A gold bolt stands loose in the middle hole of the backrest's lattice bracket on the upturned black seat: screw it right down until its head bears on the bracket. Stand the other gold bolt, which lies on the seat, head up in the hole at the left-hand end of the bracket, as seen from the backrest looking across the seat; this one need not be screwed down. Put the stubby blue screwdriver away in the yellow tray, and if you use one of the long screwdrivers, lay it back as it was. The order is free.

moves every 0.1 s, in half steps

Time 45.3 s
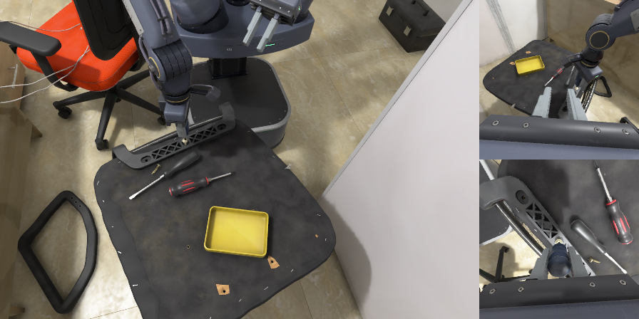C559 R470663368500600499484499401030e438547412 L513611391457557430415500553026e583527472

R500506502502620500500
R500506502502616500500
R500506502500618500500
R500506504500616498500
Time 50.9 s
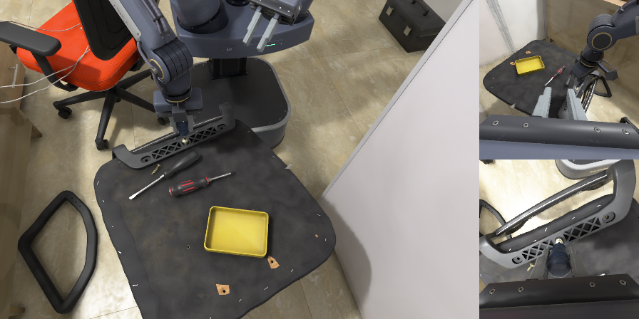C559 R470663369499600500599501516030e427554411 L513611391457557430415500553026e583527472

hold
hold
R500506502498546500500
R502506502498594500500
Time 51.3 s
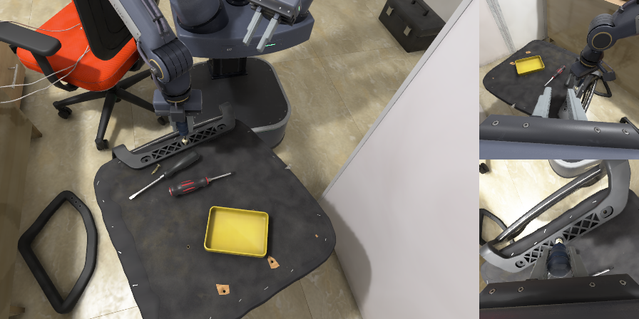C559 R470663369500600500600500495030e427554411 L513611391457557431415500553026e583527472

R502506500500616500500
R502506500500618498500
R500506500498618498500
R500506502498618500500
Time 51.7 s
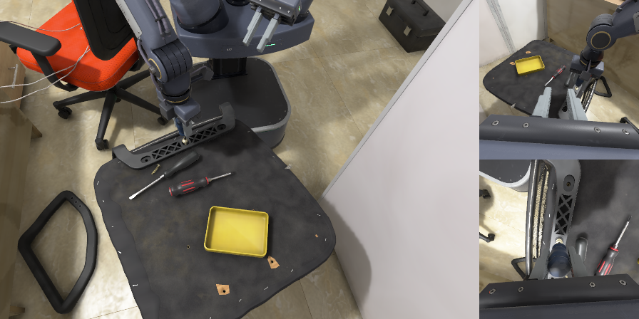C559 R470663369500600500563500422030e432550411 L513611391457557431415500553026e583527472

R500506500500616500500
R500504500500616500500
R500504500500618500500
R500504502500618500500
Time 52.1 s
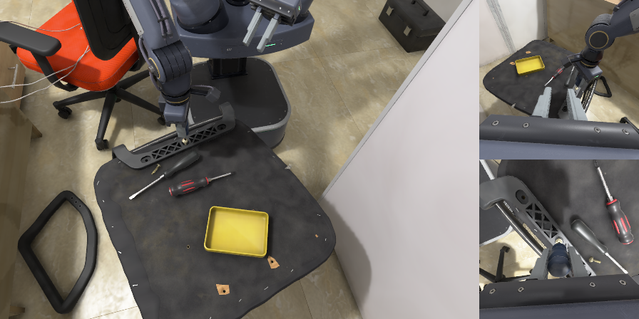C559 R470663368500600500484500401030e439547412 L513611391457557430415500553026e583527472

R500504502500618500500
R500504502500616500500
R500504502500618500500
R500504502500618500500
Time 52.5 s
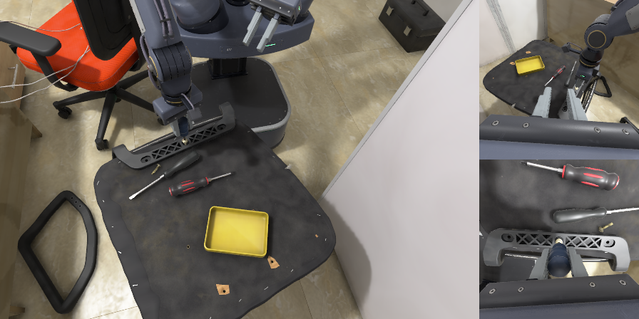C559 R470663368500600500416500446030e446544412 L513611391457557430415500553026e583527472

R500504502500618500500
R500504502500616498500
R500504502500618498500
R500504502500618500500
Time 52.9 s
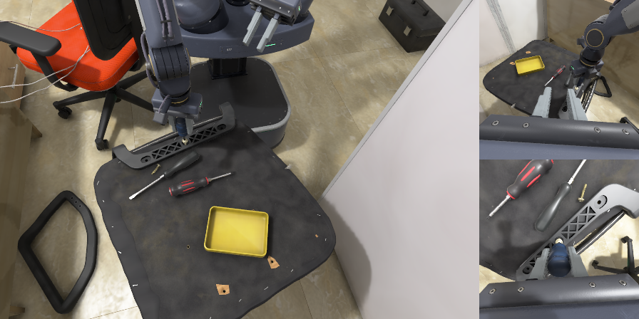C559 R470663368500600500403500526030e453542413 L513611391457557430415500553026e583527472

R502504502500616500500e534498500
R502504504500616500500
R500504504498618498500
R500504504498616498500
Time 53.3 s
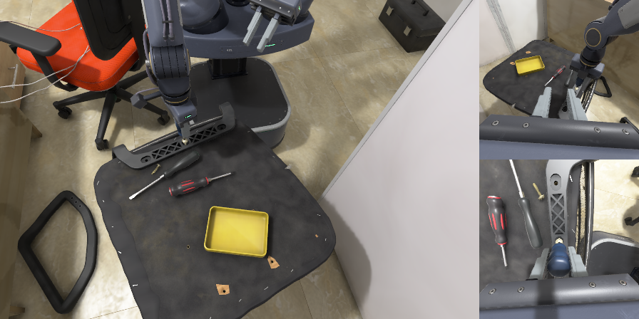C559 R470663368500600499454501589030e461541414 L513611391457557430415500553026e583528473

R502504502500616500500
R502504502502618500500
R502504502500618500500
R502504504498618500500
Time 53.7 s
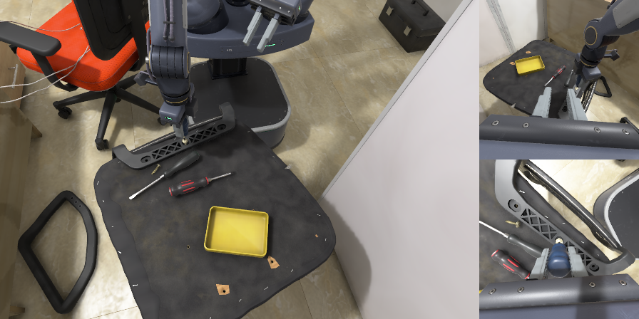C559 R470663369500600500535500594030e470541414 L513611391457557430415500553026e583528473

R502504504500618500500
R502504502500620498500
R502504502500618500500
R502504502500608500500e544512499
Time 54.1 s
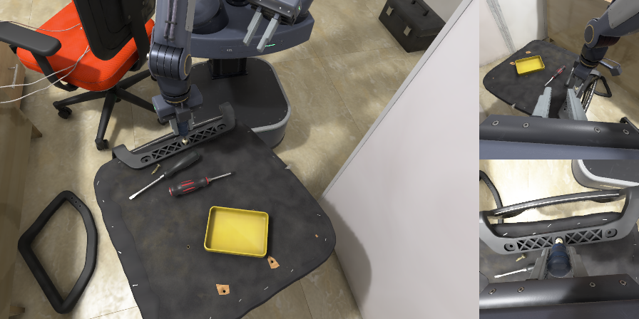C559 R470663369500600500593500537030e480542415 L513611391457557430415500553026e583528473

R502496502500572500500
R500490502500522500500
R498490500500460500500
R500494500500412500500
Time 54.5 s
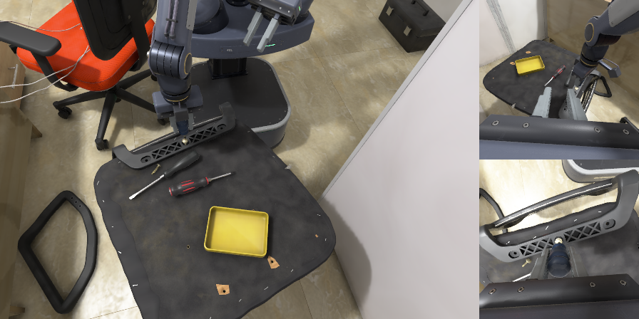C559 R470662369500600500592500538030e482542416 L513611391457557431415500553026e583528473

R498496500500392500500
R500498500500388500500
R500498500500386500500
R500498500500388500500
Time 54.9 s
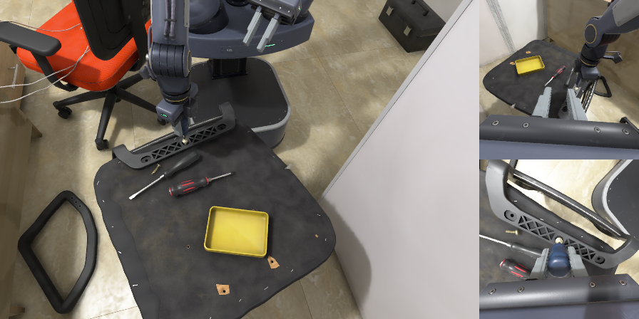C559 R470662369499600500534500594030e473540415 L513611391457557431415500553026e583527473

R500498500500386498500
R500498500500386498500
R500498502500388500500
R500498502500388500500
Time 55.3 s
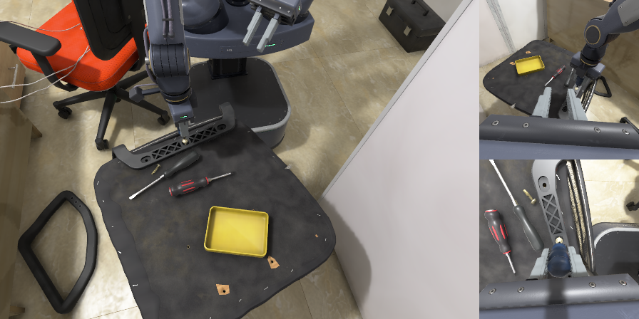C559 R470662369500600500454500589030e463540415 L513611391457557431415500553026e583527473

R500498500500384500500
R500498500500386500500
R502500502500386500500
R502500502500386500500
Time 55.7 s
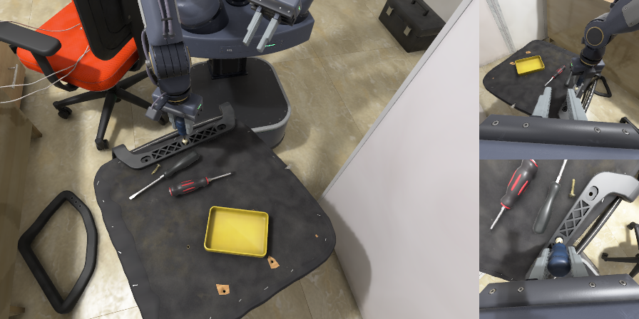C559 R470662368500600500403500524030e455541414 L513611391457557431415500553026e583527473

R502498502500384500500
R502498500500388500500
R500498500500388500500
R500498502500388500500
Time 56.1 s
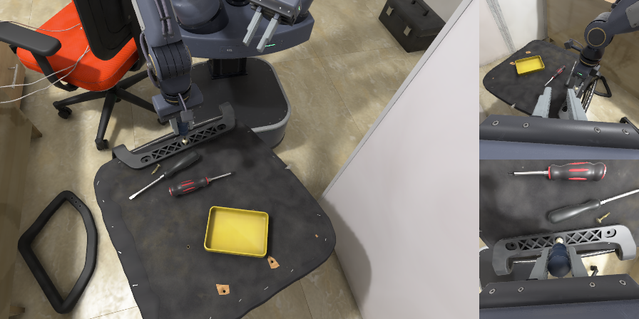C559 R470662368500600500417500444030e448543413 L513611391457557431415500553026e583527473

R502498504500386500500e460514495
R502500502500388500500
R500500502500386500500
R500498502500388500500
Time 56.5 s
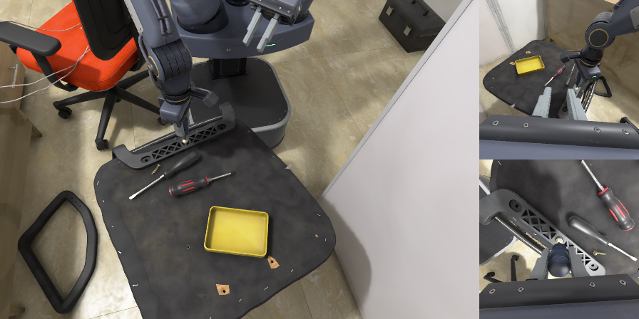C559 R470662368500600500486500401030e440546412 L513611391457557431415500553026e583527472

R500498504500386500500
R502498502500386500500
R500498502500386500500
R500498502498388500500
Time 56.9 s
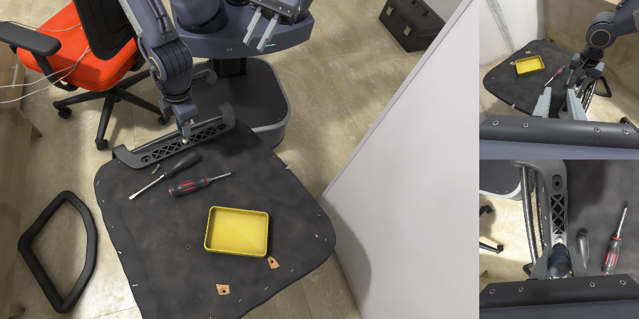C559 R470662369500600500564500423030e434549412 L513611391457557431415500553026e583527472

R500498502498386500500
R500498502500386500500
R500498502500386500500
R500500502500392500500
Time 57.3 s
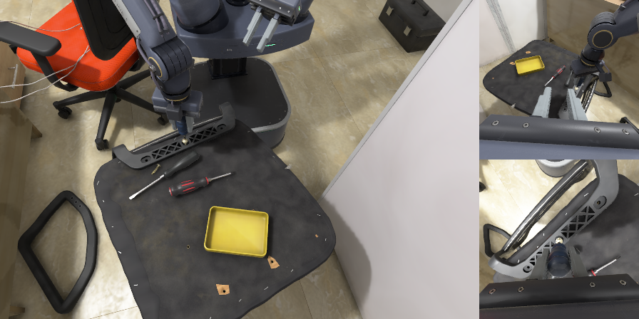C559 R470662369500600500600500495030e429552412 L513611391457557431415500553026e583527472

R500506502500432500500
R500512500500472500500
R502510500
hold
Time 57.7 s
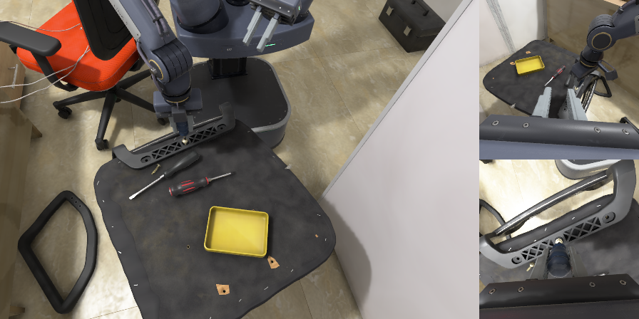C559 R470663369500600500599500516030e427554411 L513611391457557430415500553026e583527472

hold
R500504502500548500500
R502504502500594500500
R502504502500614500500
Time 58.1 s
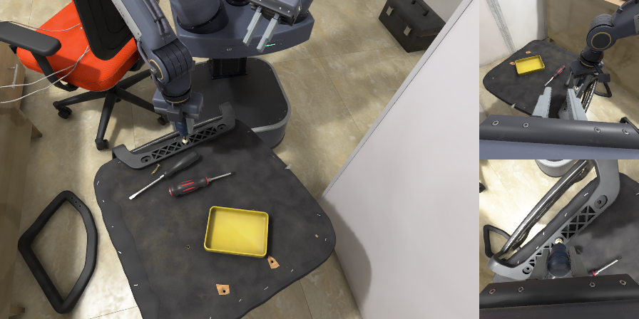C559 R470663369500600500597500474030e429553411 L513611391457557431415500553026e583527472

R502504502500616500500
R500504502500616500500
R500504502500618500500
R500504502500620500500e524490499
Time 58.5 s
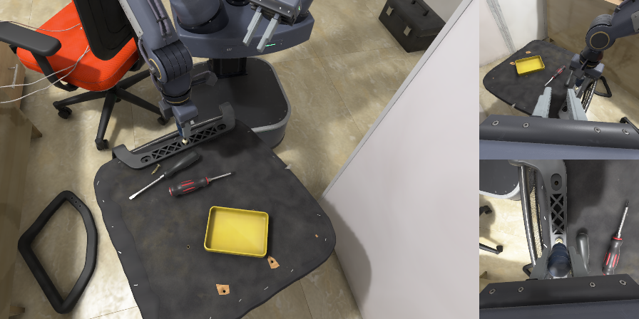C559 R470663369500600500555500416030e435549411 L513611391457557430415500553026e583527472

R500504502500618500500
R500504502500618500500
R500504502500618500500
R500504502500618500500
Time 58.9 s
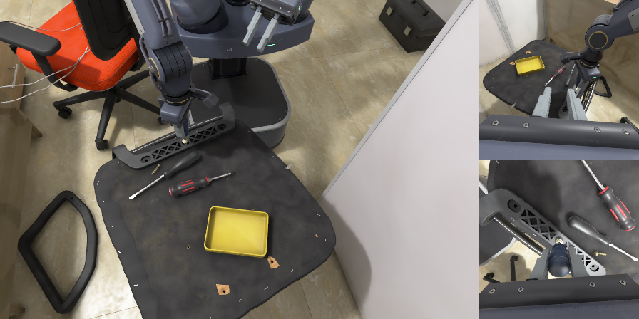C559 R470663368500600500464500407030e441546412 L513611391457557430415500553026e583527472

R500504502500618500500
R500504502500616500500
R500504502500618498500
R500504502500616498500
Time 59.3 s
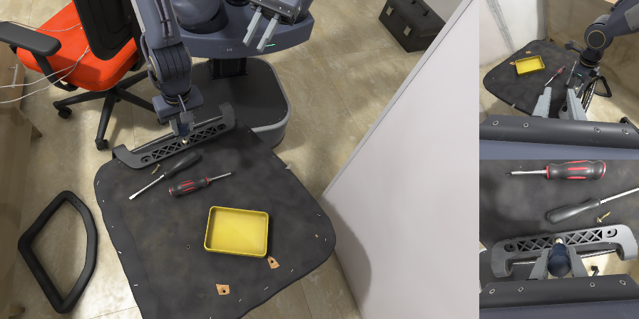C559 R470663368500600500407500464030e448543412 L513611391457557430415500553026e583527472

R500504502500616500500
R500504502500618500500
R500504502500618500500
R500504502500616498500
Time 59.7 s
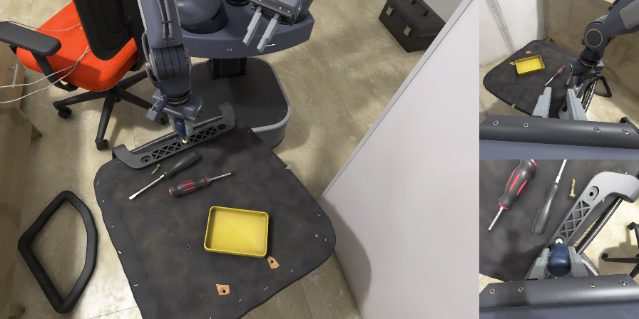C559 R470663368500600500411500546030e455542413 L513611391457557430415500553026e583527472

R502504502500618500500
R502504502500616500500
R502504502498618500500
R500504504498620500500
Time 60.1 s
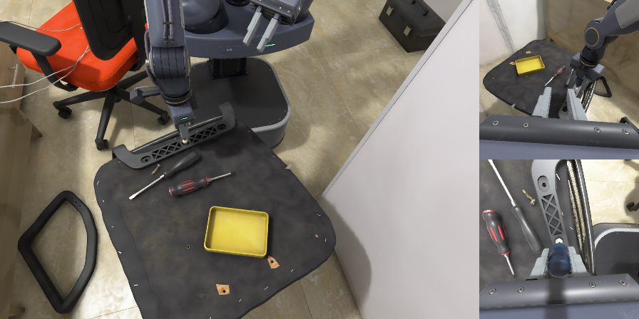C559 R470663368500600500474500597030e464541414 L513611391457557430415500553026e583527472

R500504504498618500500
R502504502500616500500e540504499
R502504502500618500500
R502504502500620500500
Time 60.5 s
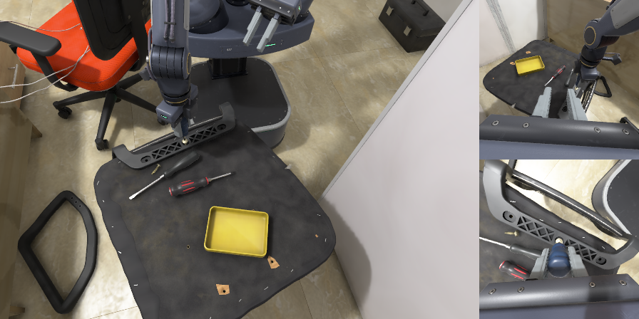C559 R470663369500600500555500584030e473541414 L513611391457557431415500553026e583527472

R502504502500616500500
R502504502500616500500
R502504502498610500500
R502498502498572500500
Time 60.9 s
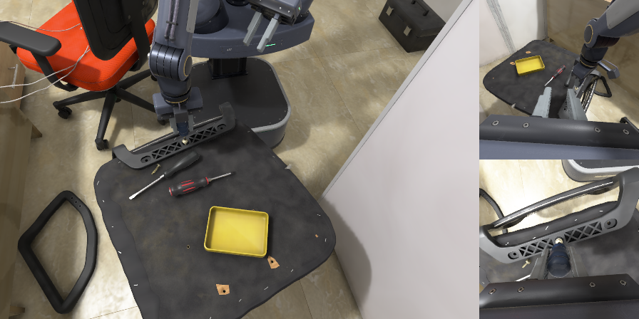C559 R470663369500600500598500521030e483543415 L513611391457557431415500553026e583527472

R500492502500522500500
R498490502500460500500
R498492500500412500500
R500498500500392500500
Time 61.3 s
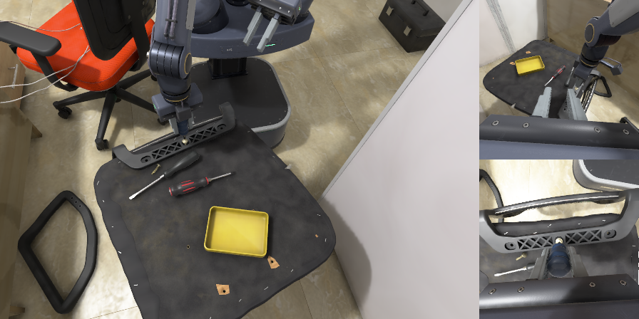C559 R470662369500600500583500556030e481542416 L513611391457557431415500553026e583527473

R500498500500388500500
R500498500500384500500
R500498500500388500500
R500498500500386500500
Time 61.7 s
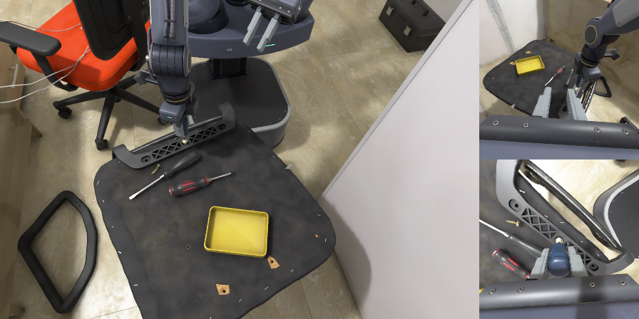C559 R470662369500600500514500599030e471540415 L513611391457557431415500553026e583527472

R500498500500386500500
R500498502500388500500
R500498500500388500500
R500498500500388500500
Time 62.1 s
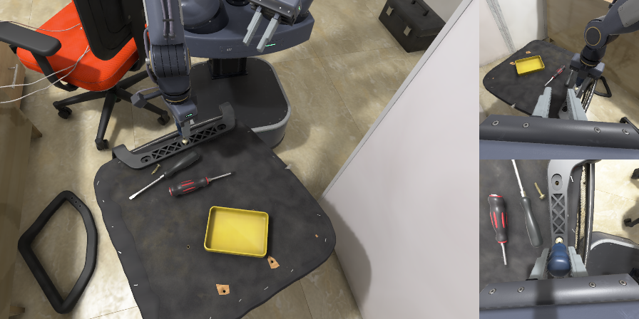C559 R470662368500600500436500576030e462540414 L513611391457557431415500553026e583527472

R500498500500386500500e452508494
R502498502500388500500
R502498502500388500500
R502498502500386500500
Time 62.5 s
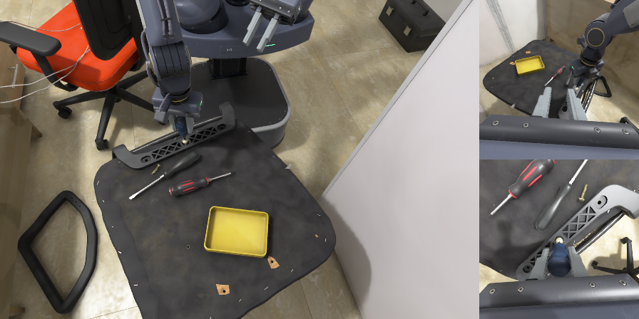C559 R470662368500600499400500505030e453541414 L513611391457557431415500553026e583527472

R502498502500386500500
R500500502500384500500
R500500502500388500500
R502498502500386502500
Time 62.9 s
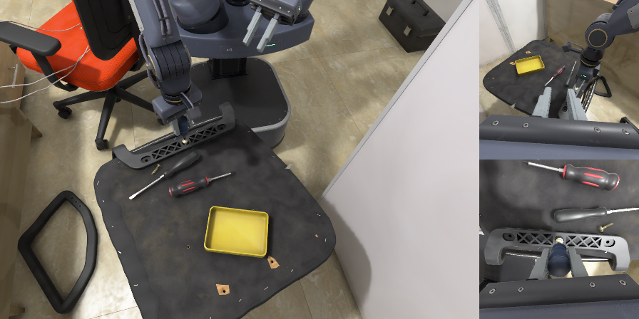C559 R470662369500600500430500428030e446544413 L513611391457557431415500553026e583527472

R502498502500384502500
R502498502500386500500
R500500502500388500500
R500498502500388500500
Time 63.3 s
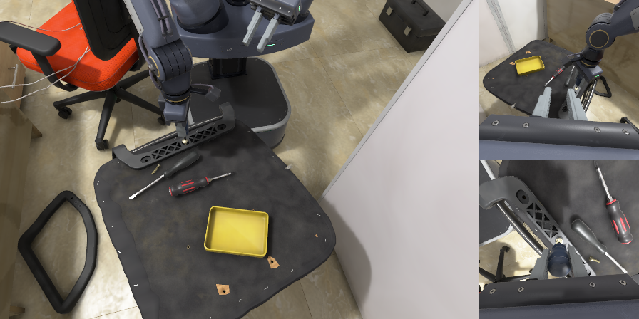C559 R470662369500600500506500400030e439546412 L513611391457557431415500553026e583527472

R500498502500386500500
R500498502500384500500
R500498502500386500500
R500498502500388500500
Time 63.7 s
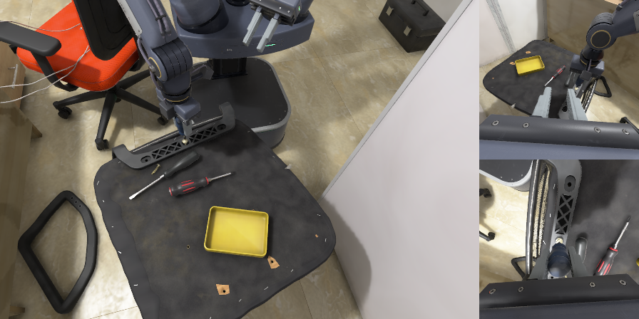C559 R470662369500600500579500438030e433549412 L513611391457557431415500553026e583527472

R500498502500386500500
R500500502500388500500
R500500502500394500500
R500506502500434500500
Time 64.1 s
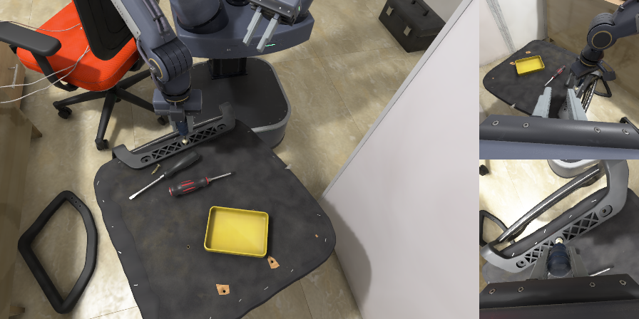C559 R470662369500600500599500511030e428553411 L513611391457557431415500553026e583527472

R500510502500472500500
R502508502
hold
hold
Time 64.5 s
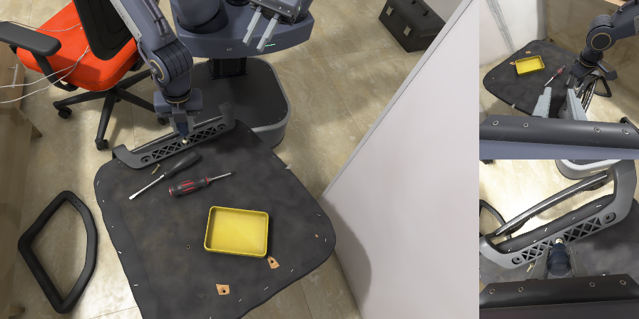C559 R470663369499600500599501516030e428554411 L513611391457557431415500553026e583527472

R500504500498548498500
R502504500498594498500e514492500
R502504500500616500500
R502504500500616500500
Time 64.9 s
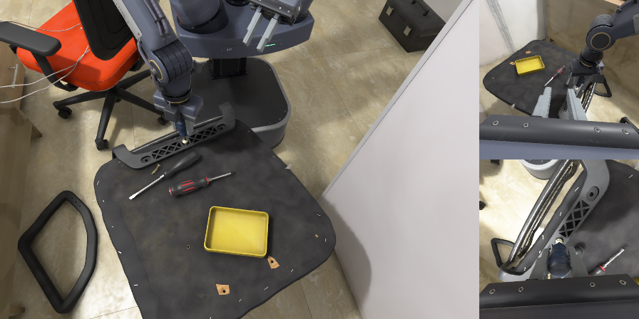C559 R470663369500600500589500455030e430552411 L513611391457558431415500553026e583527472

R500504500498618500500
R500504500498618500500
R500504500500618500500
R500504500500618500500
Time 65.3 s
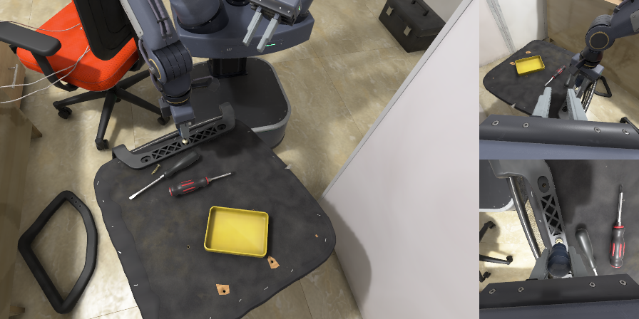C559 R470663369500600500526500404030e436548411 L513611391457557430415500553026e583527472

R500504502500618500500
R500504502500618500500
R500504502500616500500
R500504502500618500500
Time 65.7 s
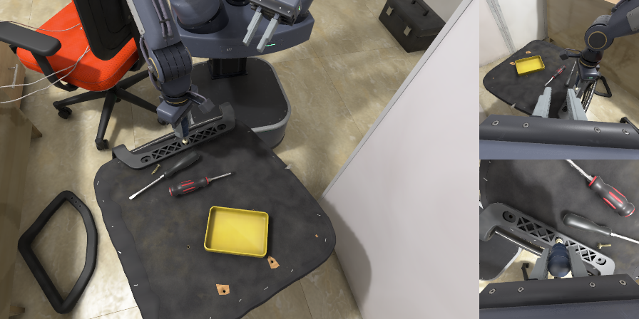C559 R470663368500600500446500416030e443545412 L513611391457557430415500553026e583527472

R500504502500618500500
R500504502500620500500
R500504502500616500500
R500504502500616498500
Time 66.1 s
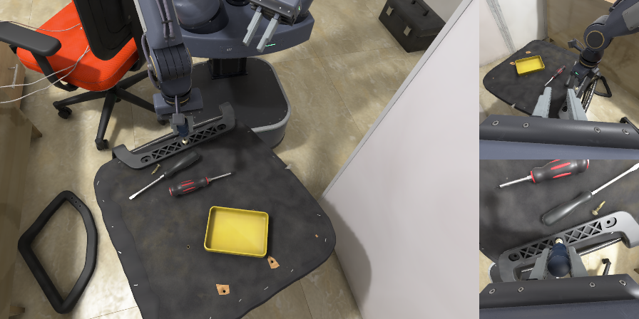C559 R470663368499600500401499484030e451543412 L513611391457557430415500553026e583527472

R500504502500616498500
R500504502500620500500
R500504502500616500500
R500504504500616500500
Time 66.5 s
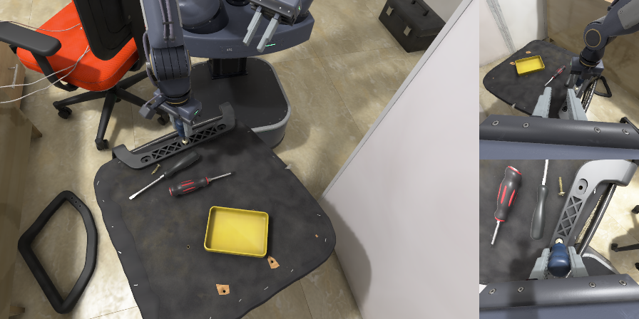C559 R470663368500600500422500563030e459541413 L513611391457557430415500553026e583527472

R500504504500616498500
R502504504500618500500e536500500
R502504504500618500500
R502504504500618500500
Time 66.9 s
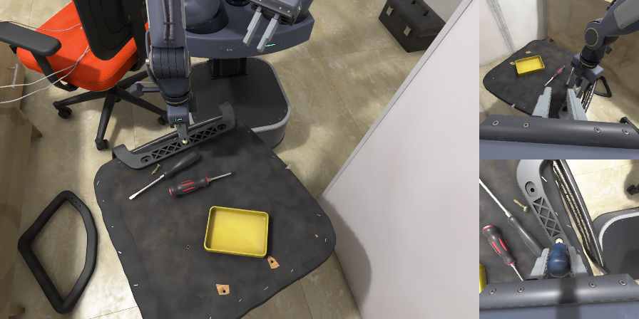C559 R470663369500600500495500600030e466541414 L513611391457557431415500553026e583527472

R502504502500618498500
R502504502500616500500
R502504502500616500500
R502504502500618500500
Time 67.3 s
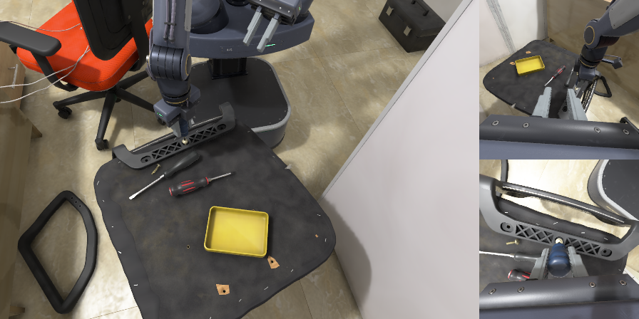C559 R470663369500600500571500570030e476542414 L513611391457557430415500553026e583527473

R502504502500618500500
R502504502500608500500
R502498502500572500500
R500492502500520500500
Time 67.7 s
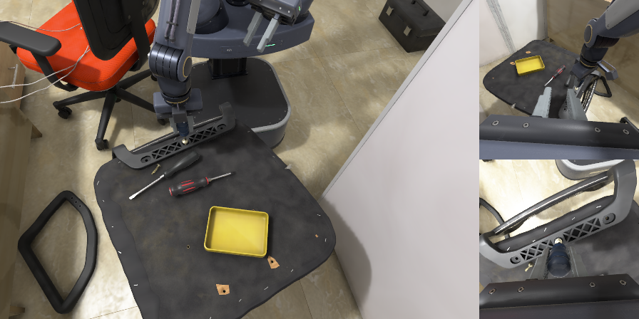C559 R470663369500600500599500517030e485544415 L513611391457558431415500553026e583527473

R498490502500460500500
R500494502498412500500
R500498500498392500500
R500498500500386500500
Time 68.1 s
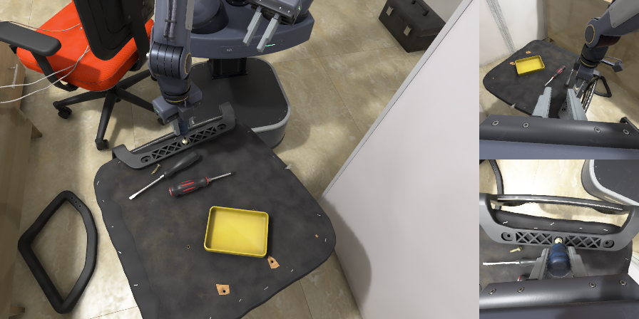C559 R470663369500600500569500572030e479541415 L513611391457557431415500553026e583527473

R498498500500388500500
R498498500500388500500
R500498500500386500500
R502498500500384500500
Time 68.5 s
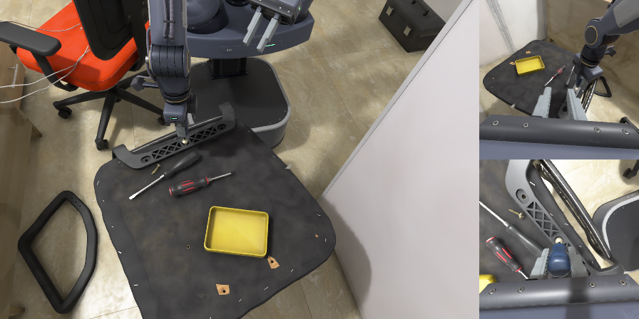C559 R470663369500600500494500600030e469540415 L513611391457557431415500553026e583527473

R500498500500388500500
R500498500500386500500e448502496
R500498500500386500500
R500498500500384500500
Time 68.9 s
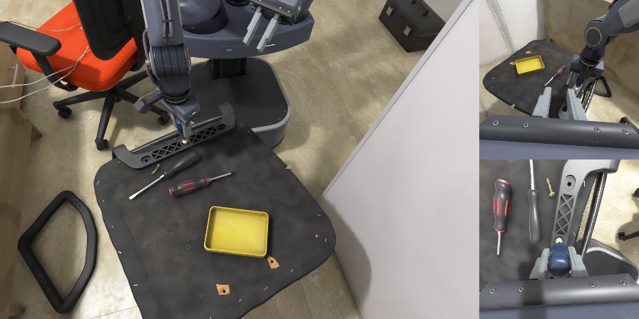C559 R470662368500600500421500561030e459541414 L513611391457557431415500553026e583527473

R502498500500386500500
R502498502500388500500
R502498502500386500500
R502498502500388500500
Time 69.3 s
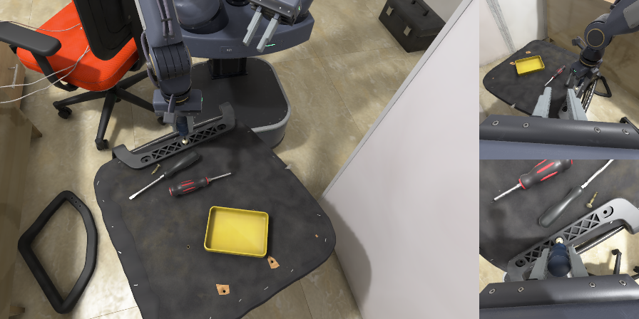C559 R470662368500600500401500484030e452542413 L513611391457557431415500553026e583527473

R502500502500386500500
R500500502500384500500
R500498502500386500500
R500498502500384500500
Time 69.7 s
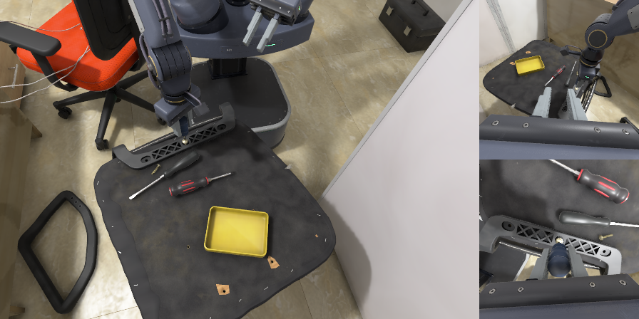C559 R470662368500600500447500415030e444544413 L513611391457557431415500553026e583527473

R502498502500386500500
R502498502500388500500
R502498502500386500500
R500500502500386500500
